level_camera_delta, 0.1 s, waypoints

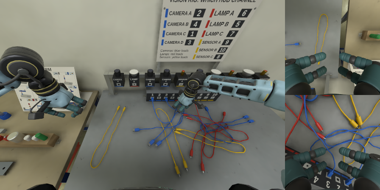R 240 488 342, -1 100 2, -82 0 -58, 26, tips 19 -21 109, 19 21 109, -19 21 109, -19 -21 109. L -287 338 212, 0 100 -1, -100 0 0, 25, tips 19 21 109, 19 -21 109, -19 -21 109, -19 21 109. Base. Head 0 47. Camera 574, 0 73 68, 100 0 0

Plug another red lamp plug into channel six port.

R583520468498469499500t500500500i500500500m500500500r500500500 L500500501500500500499t500500500i500500500m500500500r500500499 B500500500 E501500
